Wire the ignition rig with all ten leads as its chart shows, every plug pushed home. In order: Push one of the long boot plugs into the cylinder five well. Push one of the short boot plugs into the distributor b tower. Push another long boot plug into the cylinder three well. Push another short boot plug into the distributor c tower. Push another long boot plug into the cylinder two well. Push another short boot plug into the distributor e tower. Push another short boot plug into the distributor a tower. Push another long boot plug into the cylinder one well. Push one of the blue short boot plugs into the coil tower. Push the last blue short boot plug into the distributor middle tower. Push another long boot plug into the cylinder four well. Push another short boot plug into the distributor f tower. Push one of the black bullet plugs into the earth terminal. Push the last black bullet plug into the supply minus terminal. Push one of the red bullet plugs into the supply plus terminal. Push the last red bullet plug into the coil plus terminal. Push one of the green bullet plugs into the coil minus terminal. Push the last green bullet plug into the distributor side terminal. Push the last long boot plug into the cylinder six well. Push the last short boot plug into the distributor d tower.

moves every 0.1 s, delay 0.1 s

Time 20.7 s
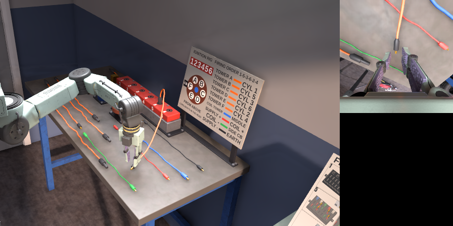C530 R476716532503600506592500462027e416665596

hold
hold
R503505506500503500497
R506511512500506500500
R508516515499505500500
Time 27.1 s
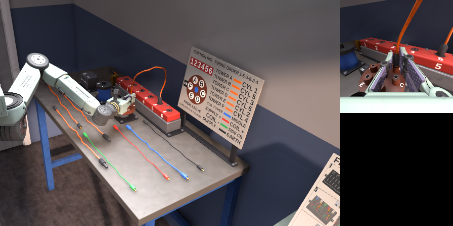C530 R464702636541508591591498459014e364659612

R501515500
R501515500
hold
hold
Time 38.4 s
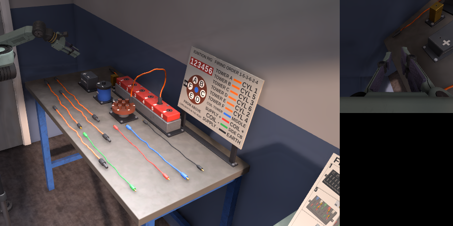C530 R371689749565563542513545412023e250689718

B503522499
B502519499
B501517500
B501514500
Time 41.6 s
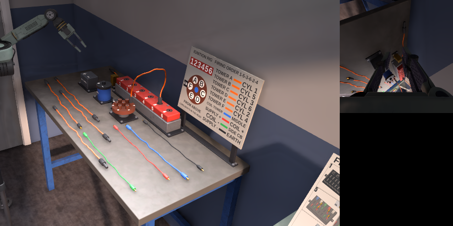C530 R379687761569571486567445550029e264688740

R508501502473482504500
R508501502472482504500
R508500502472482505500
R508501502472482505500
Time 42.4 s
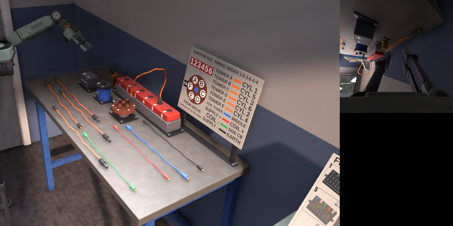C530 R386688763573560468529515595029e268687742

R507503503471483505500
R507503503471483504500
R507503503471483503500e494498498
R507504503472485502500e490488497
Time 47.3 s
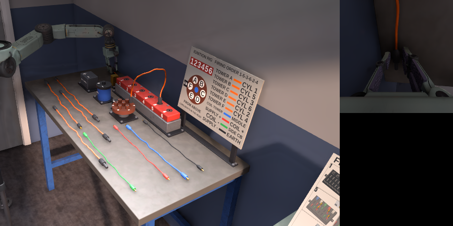C530 R424724769508599506419510443029e332665742

R500501500
R500500500
hold
R500500500500500500471
hold
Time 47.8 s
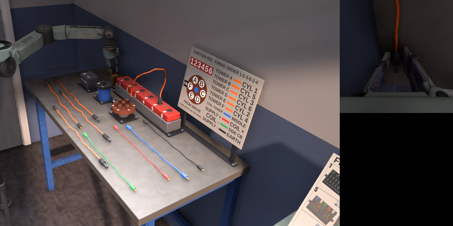C530 R425724769508599506419510443029e332665743

hold
hold
hold
hold
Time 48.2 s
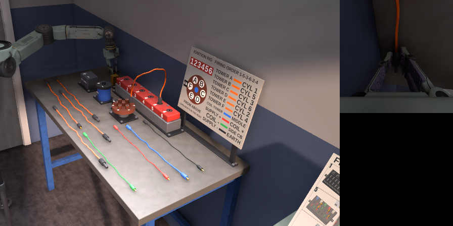C530 R425724769508599506419510443019e332665743

hold
hold
R500497500
R499492500
R495482498e495489500
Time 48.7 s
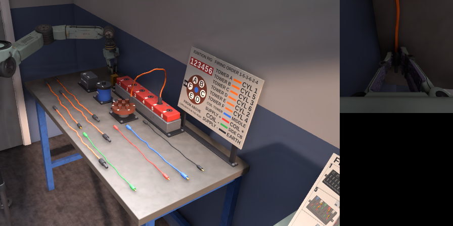C530 R425724769508599506419510443018e332664742

R488473496e488483501
R474465493e473476503
R459462490
R449462488
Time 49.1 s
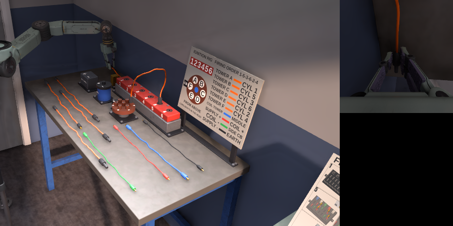C530 R417712767509599507419511443018e321655743

R444464486
R442466484e444478498
R441467484499501502500e447490498
R441467484501505504500e452494496
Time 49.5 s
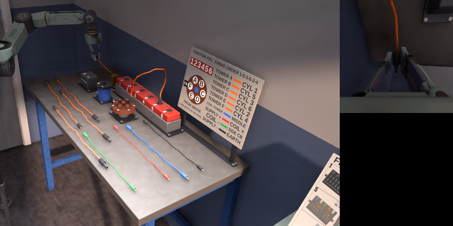C530 R394697760509599507419512443018e297648743

R443468484502509506500e458490492
R445466483502514509500e465483488
R449466483500518511500e474484488
R457468485496522511500e483489491
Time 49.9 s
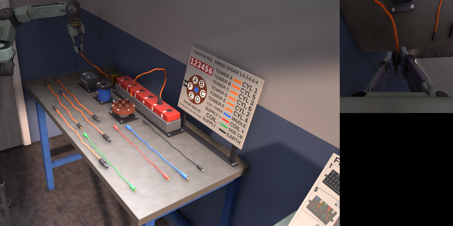C530 R371683753502600510410506456018e281643738

R466470486492525510500
R479474487489528508500e501495498
R491480488488530505500e508498501
R502486489490530503500e514500503
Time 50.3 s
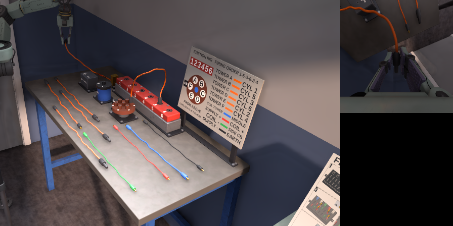C530 R359671747492600500401492492018e280641737

R507489489492531502500e515497502
R511492488495532502500e516490498
R513494486497532502500e516487496
R515496485499533502500e519487496
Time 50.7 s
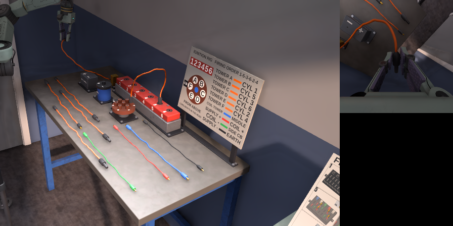C530 R362667742488599494408491537018e286638737

R517497485501533503500e520487496
R517499484502532503500e521488496
R518499483503533504500e522489495
R518500483505533504500e522490495
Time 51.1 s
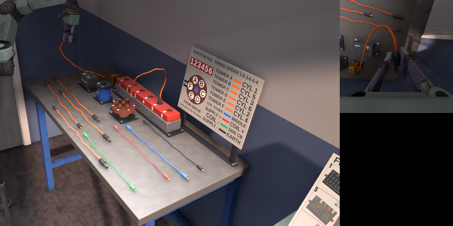C530 R369666735482598503436486575018e295633735

R519501482506533505500e523491495
R519501481506533505500e523492495
R519502480507533506500e524493495
R519503480507532506500e523495495
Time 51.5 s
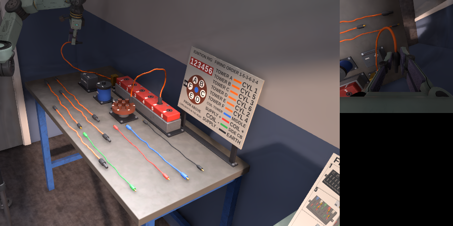C530 R377666728480596520479475595018e305629733

R519503479508532506500e523496494
R519503479509532506500e522497494
R518503478509532507500e522497494
R518504478509531507500e521498495
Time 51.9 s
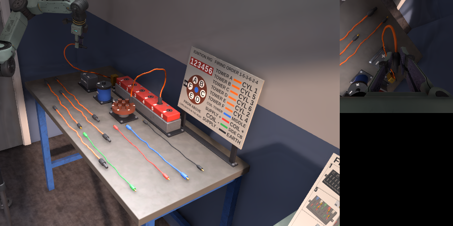C530 R385668719485590540526464590018e314628731

R519505477510532507500e521499495
R519505477511532506500
R518505477511532506500
R518506476512532506500
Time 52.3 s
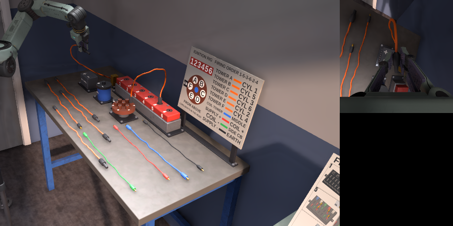C530 R393670710499582557566458562018e323627729

R519506476512531506500
R519506475512530505500
R519506475513530505500e518507498
R520507475514531504500
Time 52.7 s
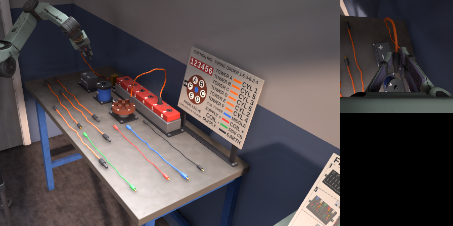C530 R401672700520571567589457519018e331628727

R521508475514530504500
R521508474515530503500e517512500
R521507472515530502500e517513501
R523509473516529500500e516515502
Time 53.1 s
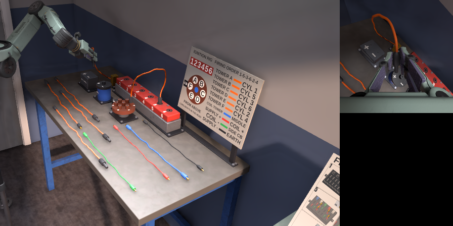C530 R410675689546559566588464470018e338632726

R524509472516528499500e517518502
R525510471516528498500e519527505
R526510472516526496500e515520503
R527511471516525493500e515521502
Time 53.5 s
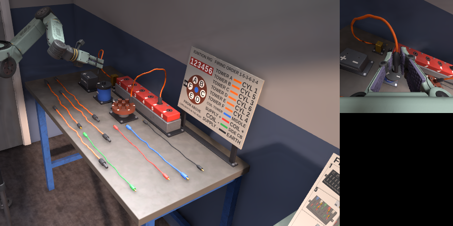C530 R421679677571544555568476431018e345640727

R527511472516523491500e516526503
R527511474515520490500e517527501
R527511476515516488500e517516496
R526511478516513486500e520520493
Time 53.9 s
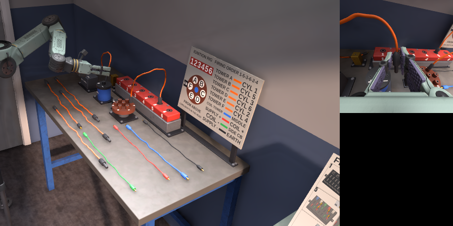C530 R432684666590523538541488410018e353649727

R526511481515510485500e522521490
R538513484510506489500
R551514488505503494500
R557510499
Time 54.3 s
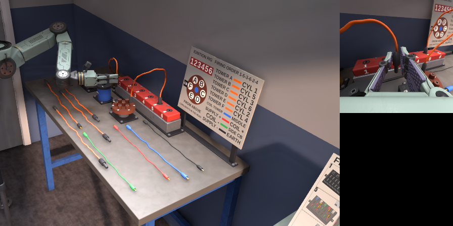C530 R446689658596501529529500404018e363657721

R557506510
R546502514
R535500512
R523500508e502499498
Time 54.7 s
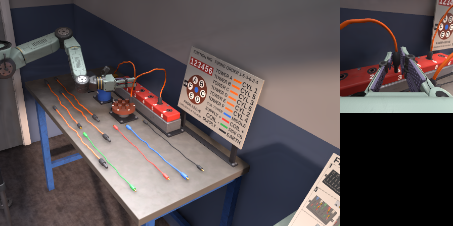C530 R467691661596500528528500404018e367661718

R515500506
R509500504
R507501504
R504501502
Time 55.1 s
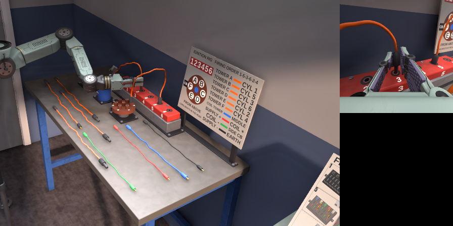C530 R473691663596500528528500404018e368661717

hold
hold
R500499501
hold
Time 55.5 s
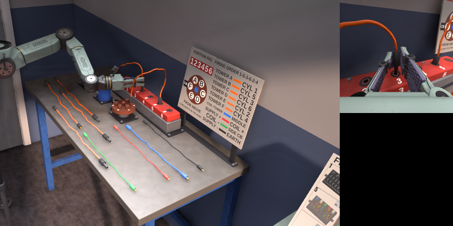C530 R474691664596500528528500404018e368661717

hold
hold
R500502501
R501503501
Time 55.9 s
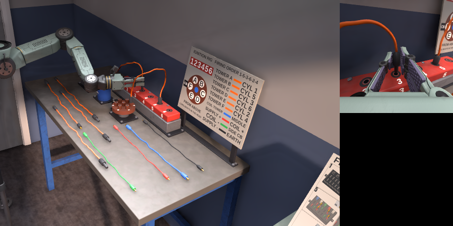C530 R474691664596500528528500404018e368661717

R501505501
R500506500
R499507500
R500507500
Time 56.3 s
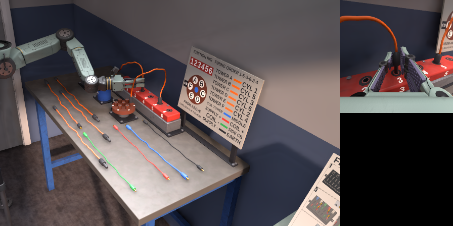C530 R474693664596500528528500404018e368662717

hold
R500502500
hold
hold
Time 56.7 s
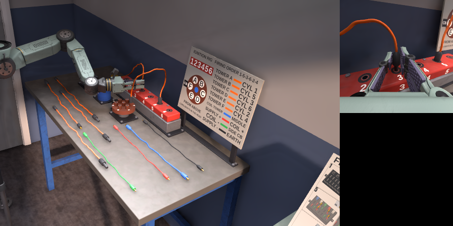C530 R474695664596500528528500404018e368663717

R500505500
R500510500
R500514500
R501517500
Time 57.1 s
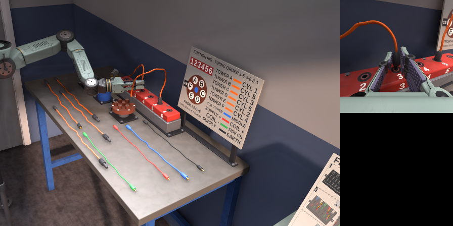C530 R474697664596499528528500404018e369665717

R501517501
R501520501
hold
hold
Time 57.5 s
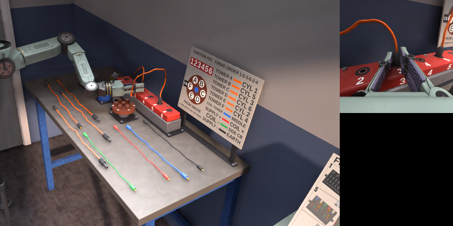C530 R474700664596497528528499404018e370668717

R501507501
R501503501
R500501501
R500499501
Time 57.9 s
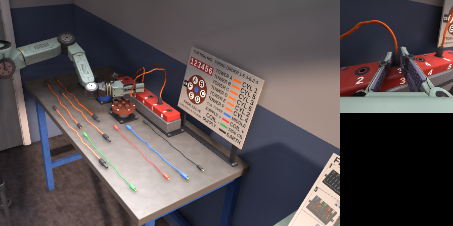C530 R474700664596499528528499404018e369667717

hold
R500499500
hold
hold
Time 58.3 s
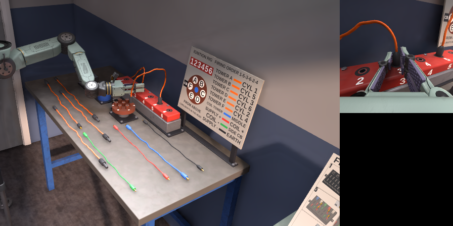C530 R474700664596500528528499404018e369667717

R500499500500500500510
R500500501500500500508
hold
R500501500
hold
